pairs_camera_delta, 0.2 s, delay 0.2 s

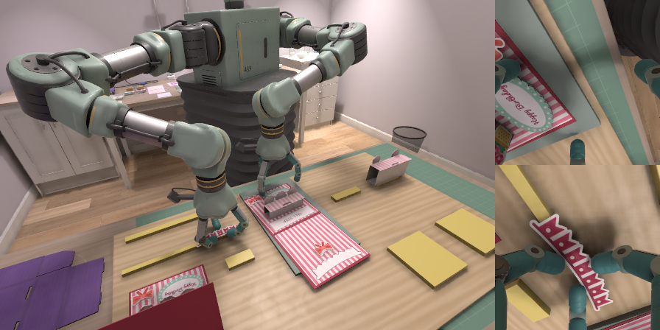R -63 166 577, 6 85 53, 57 -46 68, 29, tips 0 -22 133, 20 11 133, -19 11 133. L 79 41 733, 8 83 56, -46 -46 76, 120, tips 0 68 147, 59 -34 147, -59 -34 147. Base. Camera 459, -6 -85 -53

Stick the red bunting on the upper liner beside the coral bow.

R: position x=+0 y=+0 z=+1 rotation rx=+0.1 ry=+0.0 rz=+0.0 grip=-2 thumb thumb_x=+0 thumb_y=+0 thumb_z=-1 index index_x=-2 index_y=+0 index_z=-1 middle middle_x=+1 middle_y=-1 middle_z=-1 | L: position x=+0 y=+3 z=+3 rotation rx=+1.3 ry=+0.4 rz=-0.7 grip=+2 thumb thumb_x=+0 thumb_y=+0 thumb_z=+0 index index_x=+3 index_y=-1 index_z=+0 middle middle_x=+0 middle_y=+0 middle_z=+0 | base forward=+0 left=+0 turn_left=+0.0
